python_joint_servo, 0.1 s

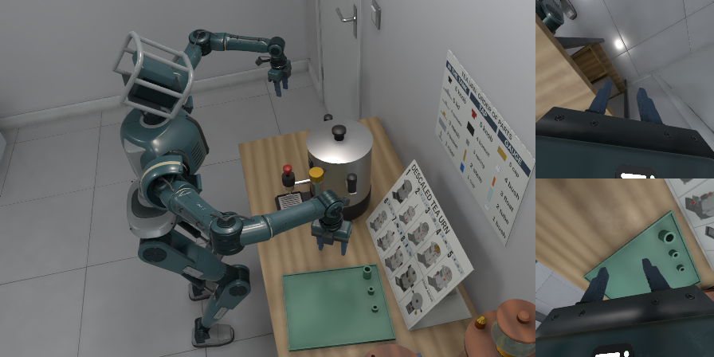R joints 113 62 -122 84 -78 80 -42, 491 -421 132, 1 0 -100, 87 -49 1, 60. L joints 108 63 -113 85 98 -83 -21, 489 417 131, 1 0 -100, 65 76 1, 44. Torso joints 336. Base. Camera 287 -1345 1432, 3 70 -71, 98 -16 -11
right.servo_j([1.978, 1.082, -2.122, 1.470, -1.366, 1.400, -0.734])
right.gripper.move(0.060)
left.servo_j([1.883, 1.108, -1.979, 1.488, 1.713, -1.449, -0.367])
left.gripper.move(0.044)
torso.move(0.336)
base.move(0.000, 0.000, 0.000)

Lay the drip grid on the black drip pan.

finish()
